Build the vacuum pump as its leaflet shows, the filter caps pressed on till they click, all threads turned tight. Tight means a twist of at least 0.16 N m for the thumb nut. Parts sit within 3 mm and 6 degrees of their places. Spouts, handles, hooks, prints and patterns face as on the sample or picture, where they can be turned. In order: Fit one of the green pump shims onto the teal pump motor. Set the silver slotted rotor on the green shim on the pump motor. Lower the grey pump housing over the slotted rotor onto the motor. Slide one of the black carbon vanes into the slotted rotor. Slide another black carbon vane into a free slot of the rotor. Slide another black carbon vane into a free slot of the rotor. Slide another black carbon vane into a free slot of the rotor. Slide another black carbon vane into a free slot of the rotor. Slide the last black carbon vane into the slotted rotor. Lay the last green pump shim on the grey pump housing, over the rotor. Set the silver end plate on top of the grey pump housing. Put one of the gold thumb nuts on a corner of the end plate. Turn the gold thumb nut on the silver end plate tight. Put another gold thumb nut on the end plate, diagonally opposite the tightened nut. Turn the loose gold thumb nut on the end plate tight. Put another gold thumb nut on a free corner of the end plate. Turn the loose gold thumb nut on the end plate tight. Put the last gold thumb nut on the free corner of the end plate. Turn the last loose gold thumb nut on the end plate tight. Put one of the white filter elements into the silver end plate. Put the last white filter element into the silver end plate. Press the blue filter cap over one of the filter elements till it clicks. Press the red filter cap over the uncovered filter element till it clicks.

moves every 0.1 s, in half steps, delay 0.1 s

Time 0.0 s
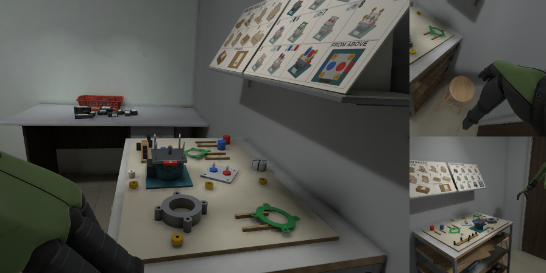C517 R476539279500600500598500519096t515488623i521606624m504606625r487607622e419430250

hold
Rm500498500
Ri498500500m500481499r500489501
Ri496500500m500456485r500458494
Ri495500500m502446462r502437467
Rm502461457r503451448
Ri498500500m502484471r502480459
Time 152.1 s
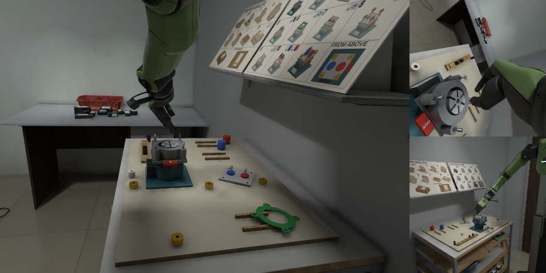C517 R479551434542587528456492590006t515532624i516561626m506544574r490540566e486475338

R497494506500512504500
hold
hold
hold
B500500504
B500500517
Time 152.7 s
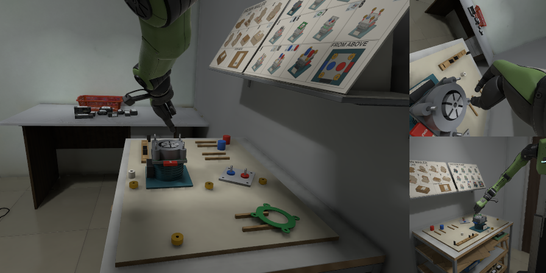C517 R478551435541588524463492593006t515532624i516561626m506544574r490540566e486476339

B500500535
R496500504 B500500545
R496500504 B500500543
B500500529
hold
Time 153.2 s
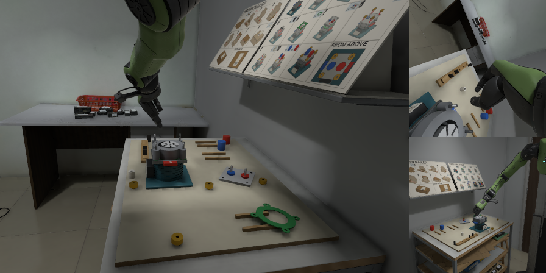C517 R463551449538588530450492586006t515532624i516561626m506544574r490540566e484477353

R504500496
hold
hold
hold
hold
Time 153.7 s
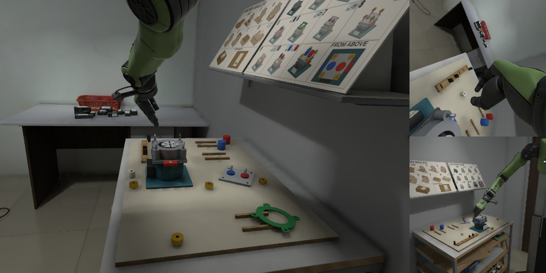C517 R463551448538588530451492586006t515532624i516561626m506544574r490540566e484477353

hold
hold
R493518507500508500500
R484540520500516502500
R474558533498522504500
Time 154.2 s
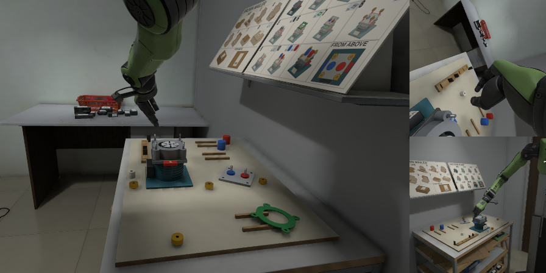C517 R462555450539588528456491589006t515532624i516561626m506544574r490540566e478484352

R469568545494524503500
R466570550489522505500
R466566550487520507500
R473554541489516507500
R481536528491512505500
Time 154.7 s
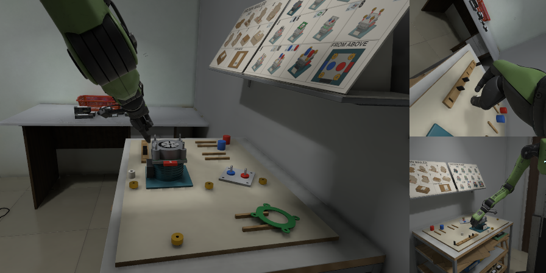C517 R454572461539591513474497596006t515532624i516561626m506544574r490540566e453502365

R490518513
hold
R500500498500500500500
hold
R500502500
